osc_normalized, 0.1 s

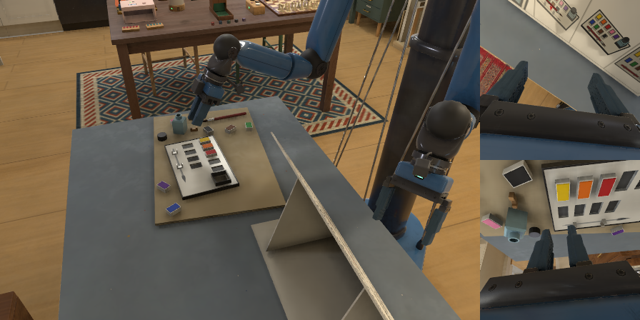R 594 -260 919, 49 -5 -87, 11 99 0, 25. L 435 353 929, 47 18 -87, 17 -98 -11, 94. Base. Camera 981 619 1505, -41 -67 -62, -85 53 -1

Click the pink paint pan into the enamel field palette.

[0.001, -0.133, -0.002, 0.003, 0.002, 0.041, 0.47, 0.000, 0.000, 0.000, 0.000, 0.000, 0.000, -1.00, 0.000, 0.000, 0.000]
